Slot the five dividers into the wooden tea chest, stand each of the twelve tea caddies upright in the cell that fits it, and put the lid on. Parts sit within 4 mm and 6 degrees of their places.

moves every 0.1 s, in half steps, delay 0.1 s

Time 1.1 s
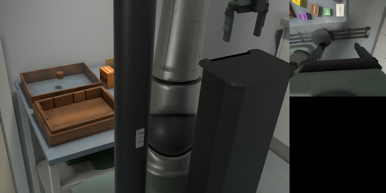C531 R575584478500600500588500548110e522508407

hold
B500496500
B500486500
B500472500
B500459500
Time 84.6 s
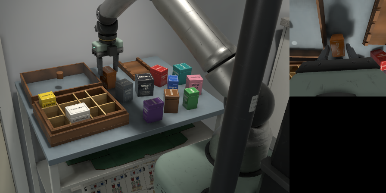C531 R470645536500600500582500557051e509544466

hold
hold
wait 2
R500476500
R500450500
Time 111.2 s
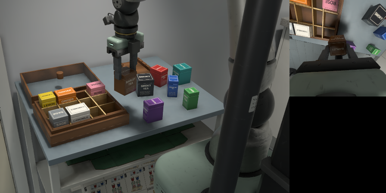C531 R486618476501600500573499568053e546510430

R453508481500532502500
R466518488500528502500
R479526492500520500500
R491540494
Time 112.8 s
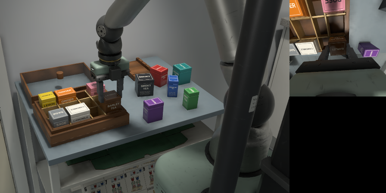C531 R478639473500600500586500550053e531516438

R500516500500500500510
hold
hold
hold
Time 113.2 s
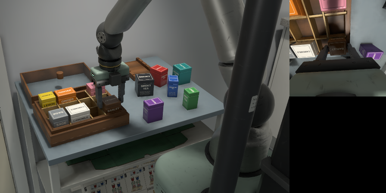C531 R478641473500600500586500550063e530517438

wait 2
R500480500
R504464501
R517466505
R534478514
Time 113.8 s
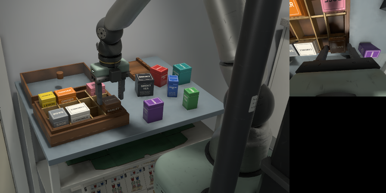C531 R479636473500600500586500551063e534515436

R558488525500502500500
R580492531500504500493
R593496538
R599500539500502498500
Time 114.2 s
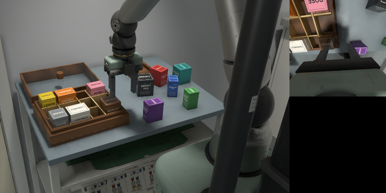C531 R493634479499600500587501549056e543512435

R601502539500504498500
R601502539
R600502541500502500500
R600504541500504500500
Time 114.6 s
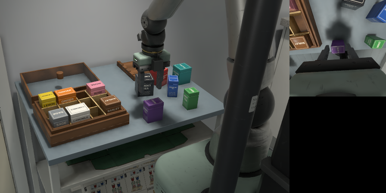C531 R515634487500600500588500547056e551510435

R601504539
R599506539500502498500
R587508534500504498500
R570510529
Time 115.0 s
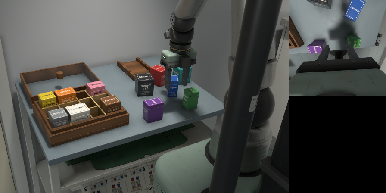C531 R537635496500600500589500545056e555510438

R551512522
R534514514500502498500
R517508505
R506502501
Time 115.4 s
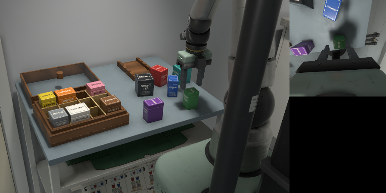C531 R547638500500600500590500544056e556511441

R500500500500500500500
hold
R498504500
R500518500500502500500
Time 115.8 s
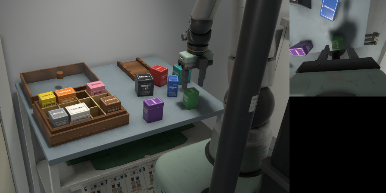C531 R547638500500600500590500544056e556511442

R500530500500504500500
R500530500500504500500
R500522500500504500500
R500514500e488506510
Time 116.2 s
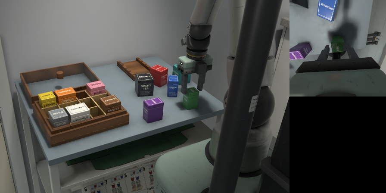C531 R547644500500600500591500541056e554513447

hold
R498502500
hold
R500500500500500500474
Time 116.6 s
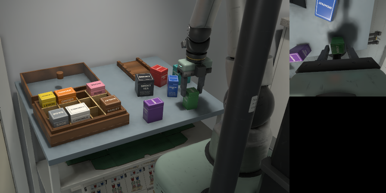C531 R547645500500600500591500541056e552513447

hold
hold
hold
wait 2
R500478500
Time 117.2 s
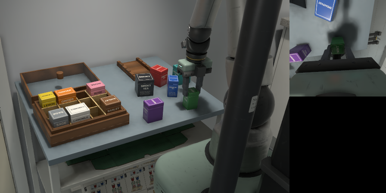C531 R547645500500600500591500541041e552513447

R500452500
R500424500
R498412502500502500500
R486424497500510500500
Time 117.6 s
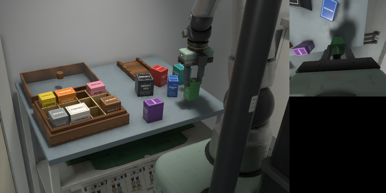C531 R547630500500600500591500540041e558509435

R468448496500520500500
R444468496498528500500
R426478494500534500500
R414486492500536500500
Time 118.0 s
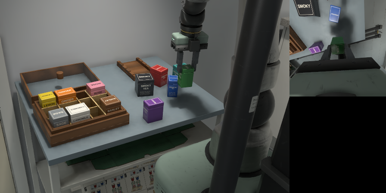C531 R536621499501600500598499521041e558508430

R408488491500538502500
R406490493500538502500
R406492491500538500500
R406494491500536500500
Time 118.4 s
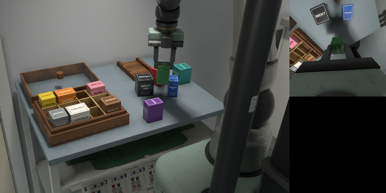C531 R515619497501600500600499492041e552509433

R406496491500536502500
R406498491500538502500
R406498493500538500500
R406498493500538500500
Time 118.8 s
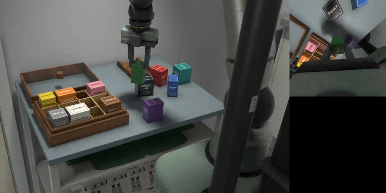C531 R494618495501600499594499465041e543512436

R406500491502538502500
R406500491502536502500
R408502491500536500500
R406504491500538500500
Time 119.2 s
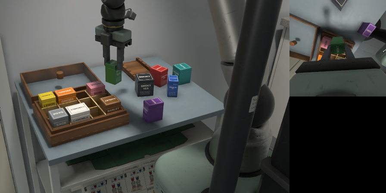C531 R474619493500600500580500440041e531516439

R408506491500538502500
R420506493500538502500
R436510496500536500500
R452512495502530500500
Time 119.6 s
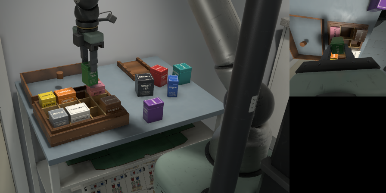C531 R456620492500600499559499419041e519523441

R468514496502522500500
R486508499
hold
R500500500500500502500
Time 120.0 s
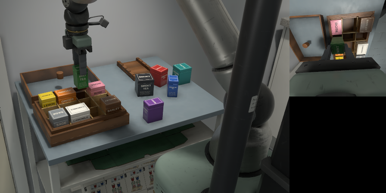C531 R452622492500600500551500414041e516525441

hold
hold
R500516500500500498500
R500534500
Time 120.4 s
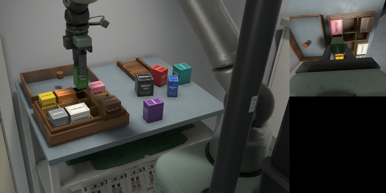C531 R452624492500600500551500414041e515525441

R500540500
R502538500
R500538500
R500540500
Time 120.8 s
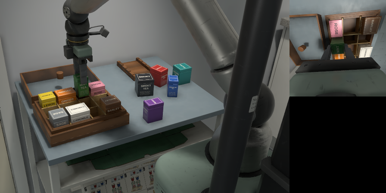C531 R452632492500600500551500414041e512528443

R500542500
R500540500
R500528500
R500516500500500500510
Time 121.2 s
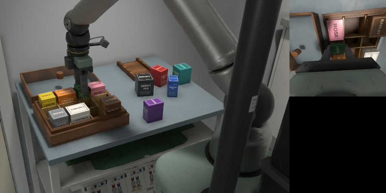C531 R452641492500600500551500414041e509531444

R500506500
hold
hold
R500480500
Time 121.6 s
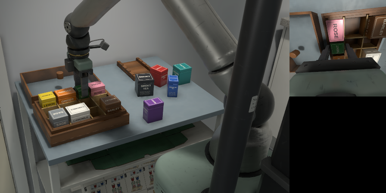C531 R452641492500600500551500414051e509531445

R502464502
R515464509
R531478520
R555486535
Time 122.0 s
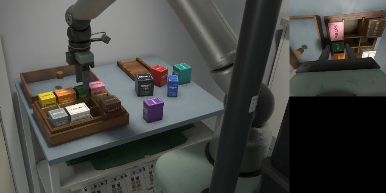C531 R455635494500600500551500414051e513528444

R573492546500502500517
R582496552
R587498555
R591500558
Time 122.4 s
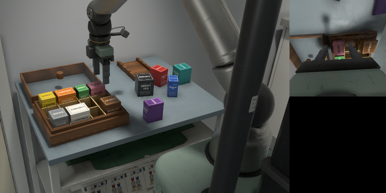C531 R472634505500600500550500414068e521524448

R591500558
R591500558500502500500
R591502558
R591502558
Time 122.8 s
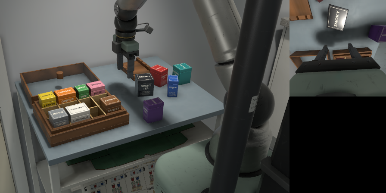C531 R493634517500600500549500413068e529523453

R589502557
R591502558500502500500
R591504558
R591502558
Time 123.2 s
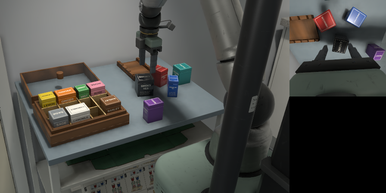C531 R513634530500600500549500413068e536523460

R589502557
R591506558500502498500
R587508555
R578508549500502500500
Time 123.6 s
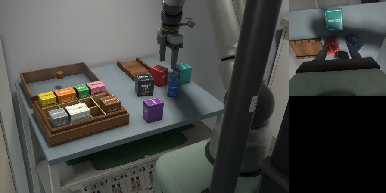C531 R533635542500600500548500412068e542526468

R566508541
R545510531
R529514520
R514508511
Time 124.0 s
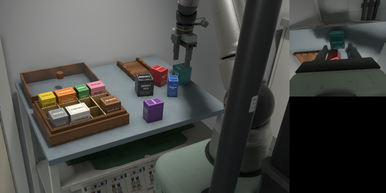C531 R544638549500600500548500412068e546530474

R506502503
hold
hold
R500518500
R500532500
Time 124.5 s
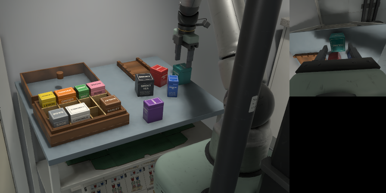C531 R544638550500600500548500412068e546530475

R500532500
R500522498
R500514498
R498508500
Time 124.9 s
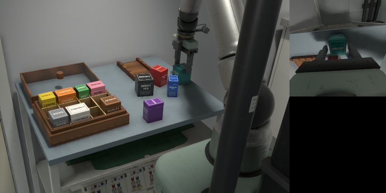C531 R544645550500600500548500412068e545532477

hold
hold
R500498500500500500474
hold
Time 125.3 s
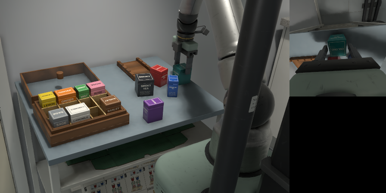C531 R544645550500600500548500412068e545532477

hold
hold
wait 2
R500478500
R500452500
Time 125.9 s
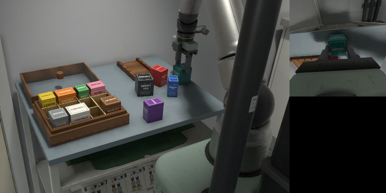C531 R544645550500600500548500412053e545532476

R500424500
R498412500500498500500
R492424490500490500500
R479448480500482500500
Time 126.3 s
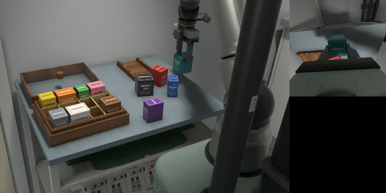C531 R544628549500600500549500413053e547525469

R461468466500472500500
R447478456500464500500
R438484448498462500500
R435488445498462500500
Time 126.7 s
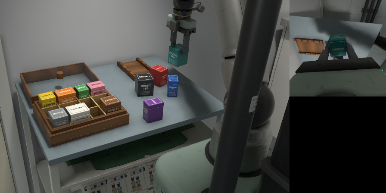C531 R535621541500600500568500426053e546520461

R435492443500464500500
R435492443500464500500
R435492443500462500500
R435494443500462500500
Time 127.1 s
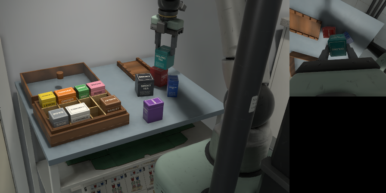C531 R520619529500600500586500448053e545517452

R433496443500464500500
R435498443498464500500
R435496443498462500500
R435498443500462502500
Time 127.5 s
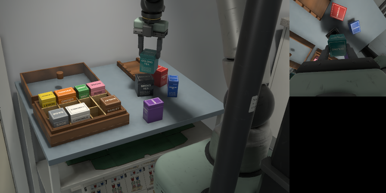C531 R506619516501600500597500475053e543515447

R433500443500462502500
R435500443500462500500
R435500443500464500500
R435502443500464500500
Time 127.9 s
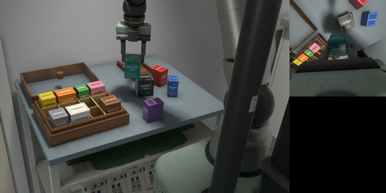C531 R491619504500600500600500504053e541514443

R435504443498462500500
R437504446498462500500
R444506451500464500500
R453510459500464502500
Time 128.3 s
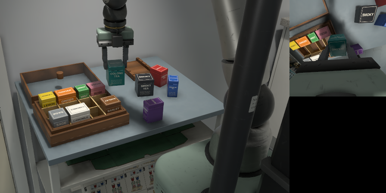C531 R477619492500600500595500532053e537515442

R467514471500470502500
R477514481500478500500
R488508490500488500500
hold
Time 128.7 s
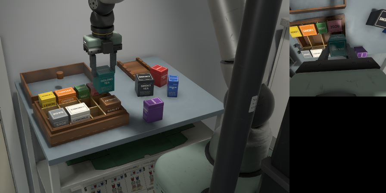C531 R470622486500600500586500550053e534516443

hold
hold
R502518500502500500500
R502534500
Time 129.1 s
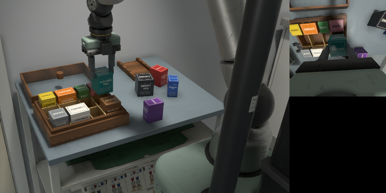C531 R470623486500600500586500551053e534517443

R500540500
R500538500
R500538500
R500540500
